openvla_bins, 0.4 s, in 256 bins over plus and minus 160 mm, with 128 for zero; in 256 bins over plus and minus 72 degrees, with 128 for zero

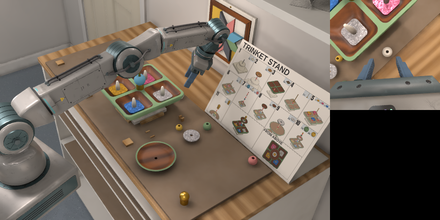R 85 -114 1502, -40 68 62, 8 -64 76, 53. Base. Camera 995, 0 -76 -65

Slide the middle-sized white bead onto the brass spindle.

123 141 146 128 128 129 123 128 128 128
